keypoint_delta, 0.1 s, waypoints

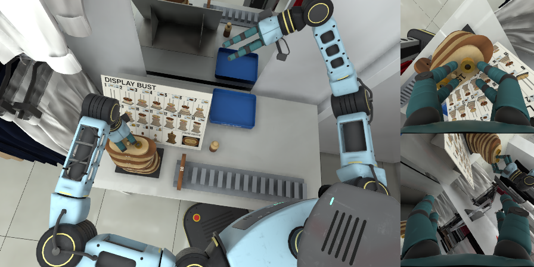R 155 531 467, -77 64 -4, -42 -56 -71, 112, tips 19 -66 131, 19 66 131, -19 66 131, -19 -66 131. L -192 735 239, 0 100 0, -65 0 76, 33, tips 19 25 131, 19 -24 131, -19 -24 131, -19 24 131. Base. Camera 1006, 9 94 34, 100 -9 0

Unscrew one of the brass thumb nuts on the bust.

R500500500502501499500502500t500500500i500500500m500500500r500500500 L500500501503500496498499503t500497500i500503500m500502500r500498500 B500500500
